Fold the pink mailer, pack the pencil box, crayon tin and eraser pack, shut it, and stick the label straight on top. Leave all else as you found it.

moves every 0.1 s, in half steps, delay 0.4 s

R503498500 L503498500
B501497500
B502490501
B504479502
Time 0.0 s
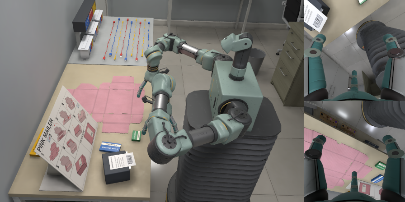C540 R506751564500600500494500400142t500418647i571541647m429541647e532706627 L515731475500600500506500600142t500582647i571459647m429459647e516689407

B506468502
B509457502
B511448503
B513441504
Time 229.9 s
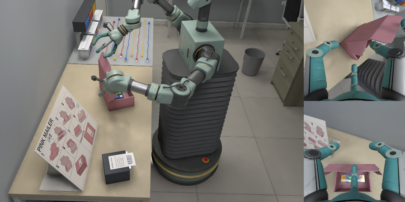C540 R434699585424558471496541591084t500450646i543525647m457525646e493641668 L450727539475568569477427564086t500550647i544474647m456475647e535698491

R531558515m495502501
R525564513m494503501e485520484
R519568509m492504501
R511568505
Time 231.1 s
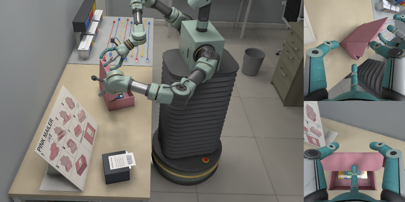C540 R441722588424558471496541591084t500449646i544525647m458524647e487648664 L450727539475568569477427564086t500550647i544474647m456475647e535698491

R499420546499488474500m498502500 L500498510500500503500
R503456591495478449500m500501500 L498502516500502503500
R497490616491466434500m504498500 L496504522500502503500
R487510617485458435500m505497500 L497504525
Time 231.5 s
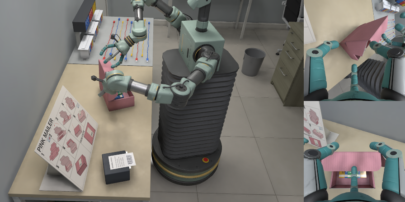C540 R442714589424558471496541591088t500449646i544525647m451527647e490645666 L450727539475568569477427564086t500550647i544474647m456475647e535698491

R470520599485452442500 L496502522500502503500
R454530578481448451500e449636604 L498502516500502503500
R440536563479444460500e440656565 L499502514
R431542554476444465500e438660531 L499502514500502503500
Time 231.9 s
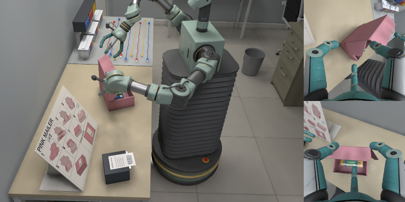C540 R442708601445574462496544590088t500449646i544525647m452527647e491644687 L450727541474568569478426564086t500550647i544474647m456475647e534698491

R431542551477448471500e442642495 L498502516
R434542546478450472500e449616461 L498502516500502503500
R441544537479454475500 L501502516
R451556514481458479500 L501502516500502503500
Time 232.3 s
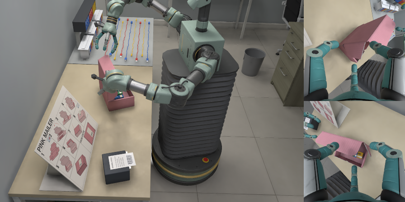C540 R435713614481580443485555582086t500449646i544525647m455526647e484663707 L449728543474567569480426564086t500550647i544474647m456475647e533699492

R459568492483464483500 L499502514
R473560483487474488500 L501502513500502503500
R485538487
R496514495497494498500 L501498506
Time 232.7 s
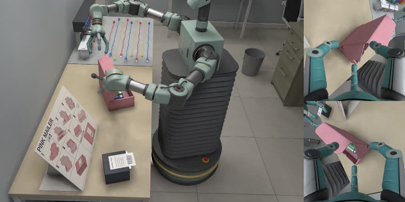C540 R425720621512573432474568569086t500449646i544525647m455526647e475684705 L448729546474567570481426564086t500550647i544474647m456475647e533700492

hold
hold
hold
hold
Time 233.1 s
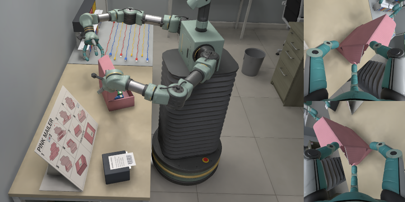C540 R420729618527566430471575559086t500449646i544525647m455526647e470693689 L448730547474566570483425564086t500550647i544474647m456475647e532700492

hold
hold
hold
R508498503
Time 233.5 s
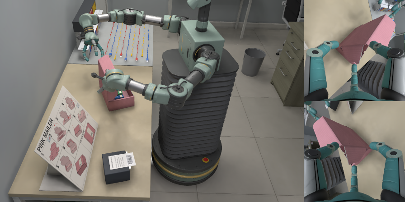C540 R420729618527566430470575559086t500449646i544525647m455526647e470693687 L448729548474566570483425564086t500550647i544474647m456475647e532700493

L503496502
R506498502
hold
hold
hold
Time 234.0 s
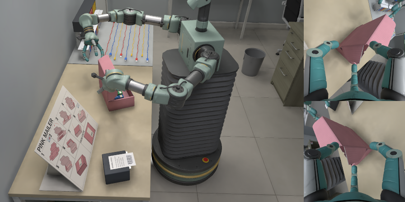C540 R420729618527566430470575559086t500449646i544525647m455526647e470693687 L448730548474566570483425564086t500550647i544474647m456475647e532700493

R509502484501502498500 L494500518500498500500
R516504467 L490504535500496497500
R532506459 L494506552
R544504460 L503504557
R547502460 L502502558m499500500
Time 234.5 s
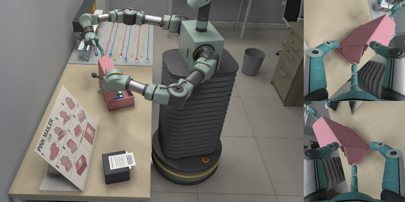C540 R420729618527566430470575559086t500449646i544525647m455526647e470693688 L448729548474566570483425564086t500550647i544474647m456475647e532700492

R542504456 L499504556
R532512469498498503500m500499500 L498512543500504503500
R528522486494494505500 L509522529500508510500m499501500
R541530505483482517500 L532528524501518526500e521526485
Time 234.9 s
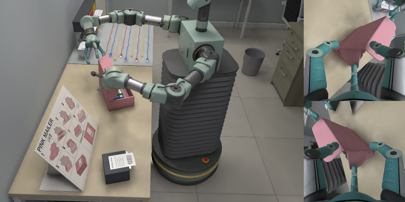C540 R423731613527567430471574560086t500449646i544525647m455526647e470694689 L447731554474567570481426564086t500550647i544474647m457474647e530701494

R560532516474472528500 L555532530501528540500m500502500e542538473
R574536521470464538500 L567536534499536546500
R574540521473462540500m501499500 L569540535493538547500
R567546517477462542500m501498500 L560546533489538546500
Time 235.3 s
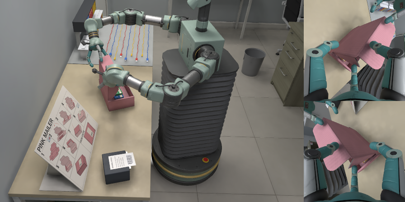C540 R429733607527566430470575559086t500449646i544525647m456526646e470695691 L447732561474566570483425564086t500550647i544474647m456474647e528702496

R559548513482464541500t500502501 L553548529484536543500
R548540512498470540500 L542540523475530531500
R535528510513474537500t500503500 L533528516467524518500t500498499
R526518509527480534500t500503500m501497500 L525518510459520509500t500497500i496502500m504503500
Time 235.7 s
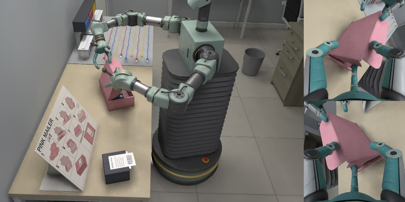C540 R439738609528561426448575541087t500448646i544525647m456527646e473703703 L456738566472561574512425565087t500552647i544474647m455474646e535708491

R521518508533480533500t500503500 L521516508455520504500t500494499i492505499m509505499
R524526505538474540500t500503500m501499500 L522524511445526504500
R525534503541468542500t500503500m500501500 L521532515440532504500t500500501i503498500m497498500
R520528502533474533500 L516528512452526502500t500501501
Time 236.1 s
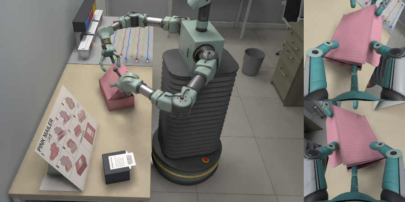C540 R447745612528564428426562526087t500448647i544525647m455526646e475707709 L463745570473564572538438569088t500552647i544474647m455474646e538711489

R510510503521488518500 L506510505471512499500
R491468506517516497500 L495468489489484487500
R473426510517542483500 L486426478498458476500
R455398514519558477500e502424470 L477398461501442468500t500500499
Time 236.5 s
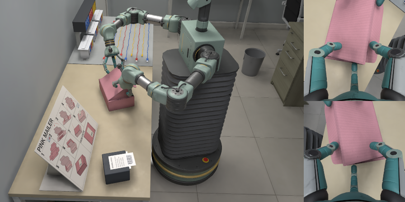C540 R451750613521581446411539524085t500448647i544525647m456524646e474699706 L467750571480581555550461577077t500550646i538478646m462478646e532703493

R448398517520562475500 L474398454502438467500
R459424515516546482500 L478424462502454477500
R476454510510528490500t500499500 L488454476501472486500
R492480504t500498500 Lt500499500
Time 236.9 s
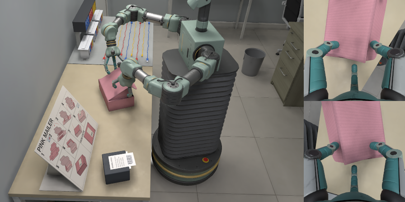C540 R450748614517588456411532531085t500450647i544525647m456525646e473692702 L467748570483588544546468583086t500552647i544475647m456475646e528697496

L501492498
hold
R502498501500500500500
hold
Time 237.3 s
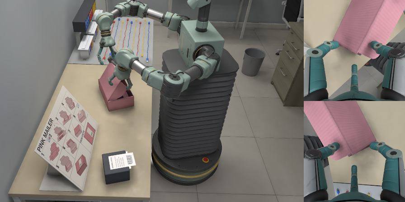C540 R443734616516590460428538558084t500451647i544525647m456525646e474682698 L463734563485590540516462591086t500552646i544475647m456475646e527689497

hold
hold
hold
hold
R502498501
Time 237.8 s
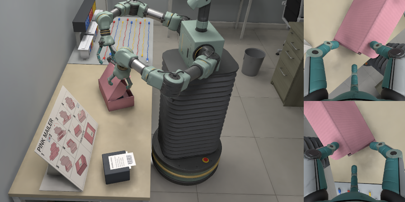C540 R442734616515591461429537559085t500449647i544525647m456525646e474681698 L463734563485591539514462592086t500551646i544475647m456475646e527688497

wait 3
R526452504508526499500t500492500i507504500m493505500 L535470476497474493500t500491500i493504500m508504500
R550410506518554496500t500483500i515508500m485509500 L568446448495448489500t500488500i490506500m511506500
R568382502523582492500t500482500i515509500m485509500 L594434415497424488500t500488500i490506500m511506500
R573392491524596490500 L601446395500420493500t500488500i490506500m510506500
R562430476521604488500 L587478377507422500500t500488500i489506500m510506500
R549464464519608487500m498501500 L569504365513426507500t500498500i498501500m501501500e648536439
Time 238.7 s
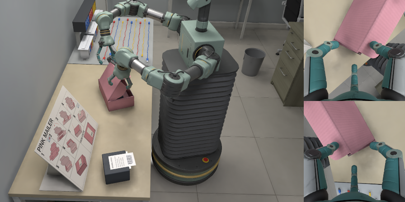C540 R442733616515591461430537561088t500447647i545526647m455526647e474680698 L463733562485591539512462592082t500549646i543475647m457475646e528688497

R539490457518610486500 L556526358515430511500t500496499i494504498m506503499e654550448
R534500450516610485500i501500500 L552534357515432513500t500497500i497502500m503501500
R526508447520608482500 L552536360515434516500i496502500m504502500
R517518443524604478500 L552534360514432518500t500501500i500500501m500501500
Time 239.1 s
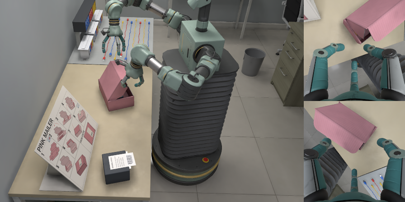C540 R453716616501595469470530591122t500430647i560535647m440534647e480665698 L478724547474592530471463588051t500532646i530483647m471483646e547685487

R504530436529602474500 L551534362514434518500t500496499i495503498m505503498
R495540432532600469500 L551536359514432515500t500499500i498501500m502501500
R491544431533600467500 L549536360515434516500t500498500i497502499m503501500
R489542433531594468500 L549536360515434516500t500495499i493504498m506504499
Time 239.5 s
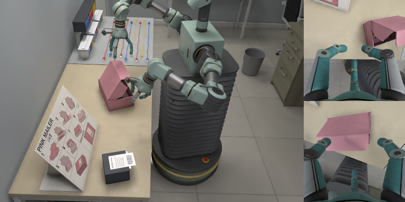C540 R458715608494598481531520593124t500430647i560535647m439535647e481658687 L486729522457587524442453567042t500528646i525485646m475485646e573694479

R494530454522566476500 L549534360514434518500t500499500i499501500m501501500e594528524
R499514477511536488500 L551536362513432517500t500501501i503499501m498499501e575526522
R502502497 L544540364513434517500t500503501e560522519
L536550373514438515500i503498501e541520515
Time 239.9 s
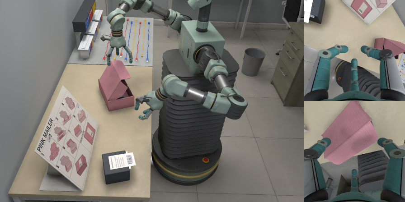C540 R458721598505600500579496562124t500430647i561535647m439535647e481659664 L494735499442580512427442537037t500527646i523487646m477487646e596702479

L510574398511454513500
L483590428507470507500
L473578463
L479548485500494500500
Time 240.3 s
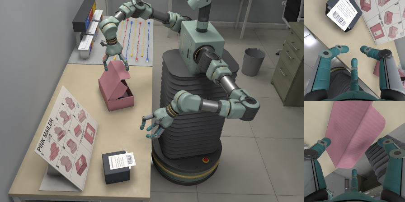C540 R457725591517598506592482535124t500430647i561535647m439535647e481664651 L501742474433574495426433503036t500526646i522488646m478487646e611706483

hold
hold
hold
hold
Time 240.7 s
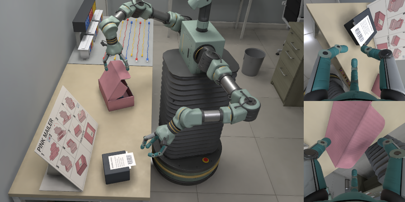C540 R458725591516598506592483535124t500430647i561535647m439535647e481664651 L500755460431571484431429484038t500527646i523487646m477487646e610708483

hold
hold
hold
L500496503
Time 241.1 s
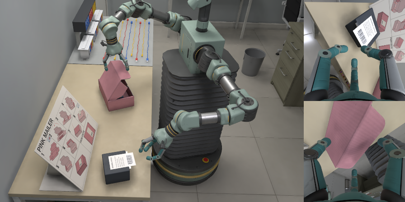C540 R458725591516599506592483535124t500430647i561535647m439535647e481664651 L500758459431571483431430483038t500527646i523487646m477487646e609707482

R501498506 L500494503
hold
hold
L500496503
hold
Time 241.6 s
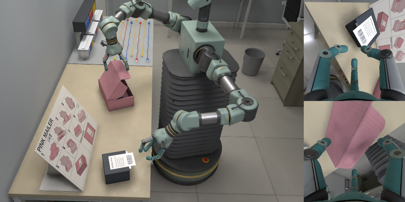C540 R457725591516598506592483535124t500430647i561535647m439535647e481664651 L499758459432571483431430483038t500527646i523487646m477487646e609707482

hold
R502524504t500509500i493496500m507496500
R504550505500498500500t500512500i490495500m510494500
R516568509t500511500i490495500m510494500
R529566514t500506500i490495500m510494500
R541562518499500502500t500504500i490494500m510494500
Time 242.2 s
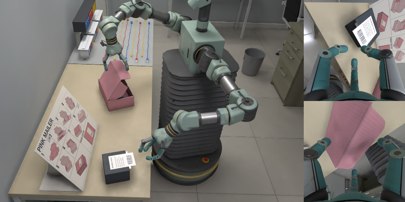C540 R457725592516598506592483535124t500430647i561535647m439535647e481664651 L499757459432571483431430483038t500527646i523487646m477487646e609707482

R543560519498500506500t500504500i490494500m510494500
R536556519494500518500t500495500i500499500m501500500
R527546514489500529500t500499500i496497499m505497499
R520538510485500538500m504497500
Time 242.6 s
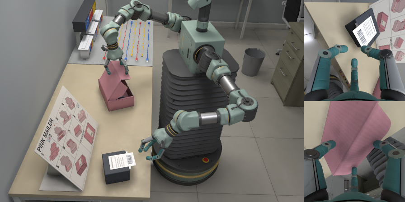C540 R459735592516598506592483536099t500442647i550529647m450529647e478668653 L499758459432571483431430483038t500527646i523487646m477487646e609707482

R514532508482500541500t500508499i492495499m509494499
R509528504485500538500t500508500i492495500m508495500
R505526504485500534500t500508500i493496500m508495499
R503524502486500532500t500508500i494496499m507495499
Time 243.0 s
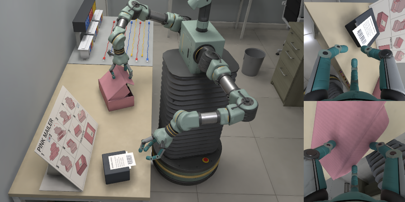C540 R464744595508600504593491536090t500441647i543525647m457526646e476671660 L499757459432571483431430483038t500527646i523487646m477487646e609707482

R502522501486500532500t500508499i494496499m506495499e502494501
R502520501488500531500t500507499i494496499m506495499e504494495
R499518502488500526500t500507499i494496499m506496499
R499516502488500526500t500507500m506496500
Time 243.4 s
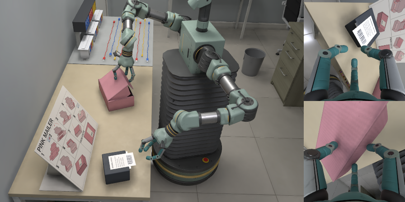C540 R465749595486599495592515536075t500447647i536521646m464521646e475669666 L499757459432571483431430483038t500527646i523487646m477487646e608707482

R497516500490500525500t500507500i495496500 L500496503
R500516503491500523500t500507500m505496500
R503518502494500518500t500506500i495496500m505495499
R506516505497500508500t500506499
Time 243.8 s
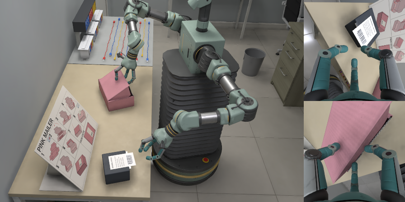C540 R465753595468594487587535534062t500453646i530518645m470518645e476668666 L499758459432571483431430483038t500527646i523487646m477487646e608707482

R509514504501500498500t500504499i498498499m502497499
R508508506502500494500t500503500i500499500m500498500
Rt500502500i502499500m498499500
Ri502500500
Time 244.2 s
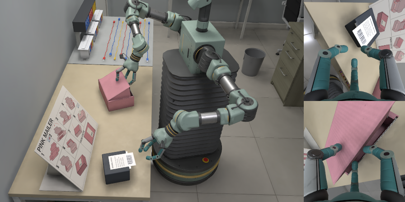C540 R464756595456588483582547532054t500457646i527517646m474517646e476669665 L499757459432571483431430483038t500527646i523487646m477487646e608707482

Rt500503500i503500501m497499501
hold
Rt500502500m498499501
Rm498499500
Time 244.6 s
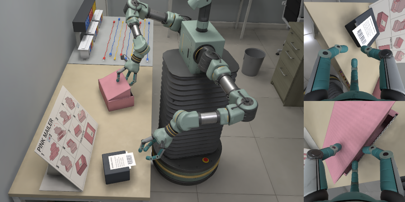C540 R465757595458589483583546532054t500456647i526517646m475517646e475670665 L499757459432571483431430483038t500527646i523487646m477487646e608707482

R499502502504500491500i503500500m497500500
R499504502511500478500t500498500i508503501m491503501
R502506504516500465500t500495500i514506501m486506501
R510508507517502456500t500494500i514506500m486506500
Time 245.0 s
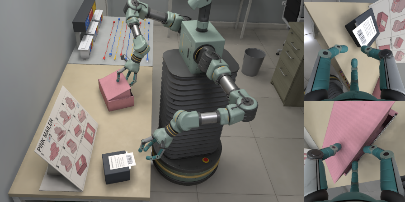C540 R466757595458589483583545533057t500455647i528518646m473518646e475670665 L499757459432571483431430483038t500527646i523487646m477487646e608707482

R517512510518502451500m490505499
R519514509518500451500t500497500
R515514506516500455500m498501500
R511514505514500461500
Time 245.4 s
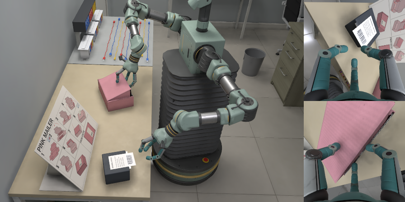C540 R466758595468594488588534535073t500452647i537522647m463522647e475671665 L499757459432571483431430483038t500527646i523487646m477487646e608707482

R508512503511500471500
Rt500503500
Rt500504500
R505500504501500496500
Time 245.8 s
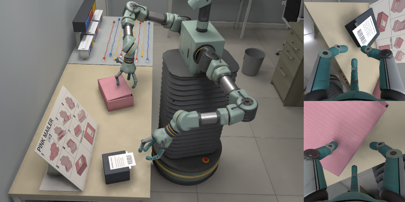C540 R469760596493600497593507536088t500446646i544525647m456526647e474675664 L499758459432571483431430483038t500527646i523487646m477487646e608707482

Rt500504501
Rt500504501
Rt500504500
Rt500504500
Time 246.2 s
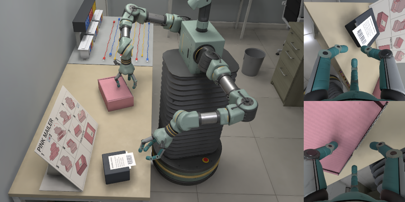C540 R469761597502600501593498536087t500447646i544525647m456526647e473678662 L499757459432571483431430483038t500527646i523487646m477487646e608707482

R505498504t500504500
R505480504t500504500
R499462509501502498500
R466458527502514501500t500501500
R430468553502528504500t500498500
R401480572504540505500t500497500
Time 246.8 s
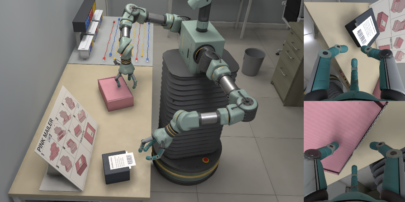C540 R470761597503600501593497536085t500450647i544525647m456526647e473678663 L499757459432571483431430483038t500527646i523487646m477487646e608707482

R390488581505544506500
R387488581505546506500
R388490579505546506500
R392488577504544508500
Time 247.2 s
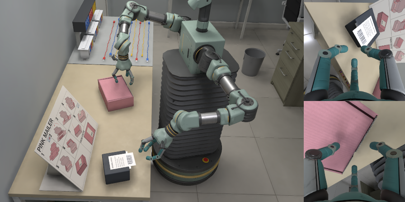C540 R463756601502600502596498528084t500451647i544525647m456526647e474675665 L499757459432571483431430483038t500527646i523487646m477487646e608707482

R400490573505540506500
R426492555504530505500
R457494533502518504500
R483496513500508503500
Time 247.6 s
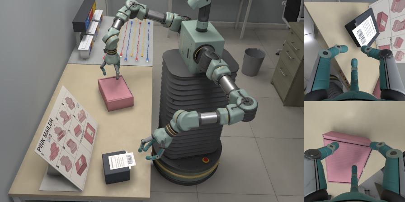C540 R444754614500600504600500502086t500449647i544525647m456526647e473675673 L499757459432571483431430483038t500527646i523487646m477487646e608707482

hold
hold
hold
hold
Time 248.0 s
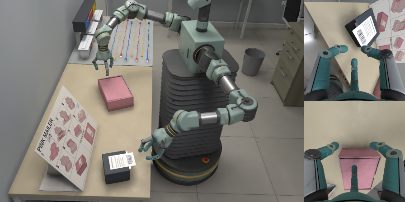C540 R432754623498600506599503486086t500449647i544525647m456526647e472677675 L499757459432571483431430483038t500527646i523487646m477487646e609707482

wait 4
L475522494
L449542485
L432546481500502500500
L436528483
L451510489
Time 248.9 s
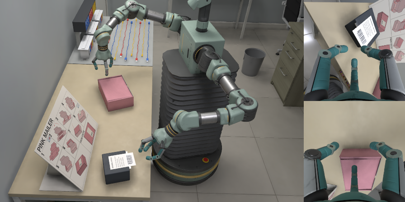C540 R432754623497600507599504485086t500449647i544525647m456526647e472676675 L499757459432571483431430483038t500527646i523487646m477487646e609707482

L465498494
L482496497
hold
L499496502
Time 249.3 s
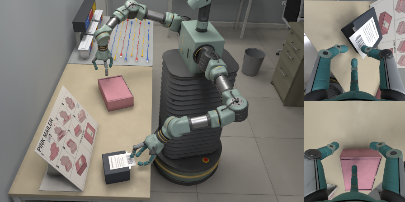C540 R431754623498600507599503485086t500449647i544525647m456526647e472677675 L489764456432571484431430484038t500527646i523487646m477487646e598706480

hold
hold
L500496503
Lt500495500i496502500m504502500
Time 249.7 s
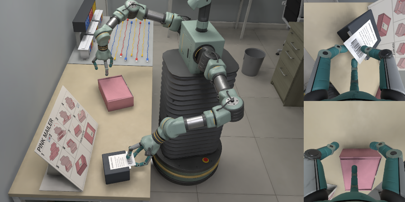C540 R432753623497600507599504485086t500449647i544525647m456526647e472676675 L485764455431571484431430484038t500527646i523487646m477487646e593705479

L499494502
L500492500t500495500i496502500m504502500
Lt500495500i496502500m504502500
L502492501t500495500i496502500m504502500
L500492503t500495500i496502500m504503500
Lt500495500i496503500m504503500
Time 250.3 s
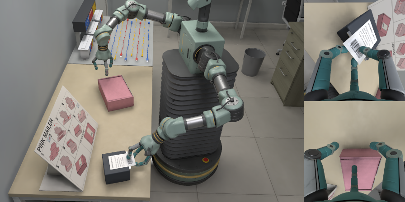C540 R432754623497600507599504485086t500449647i544525647m456526647e472676675 L485764455431571484431430484030t500523646i520488646m480488647e593705479

L502492504t500495500i496503500m504503500
L502492504t500495500i496503500m505502500
Lt500495500i495502500m505502500
Lt500501500i497501500m505503500
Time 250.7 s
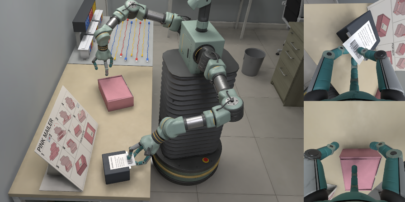C540 R432754623497600507599503485086t500449647i544525647m456526647e472676675 L485764455431571484431430484018t500516646i516491647m485491647e593705479

L502494501i500500499m505503500
Lt500496498i497503498m503502498
L502494501t500491497i492505496m506504495
Lt500488495i488507494m509506493
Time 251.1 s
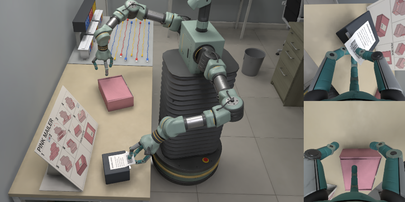C540 R432754623497600507599504485086t500449647i544525647m456526647e472676675 L485763455431571484431429484010t500512647i512493647m489493647e593705479

hold
Lt500494497i498502498m503502498
Li497502498
hold
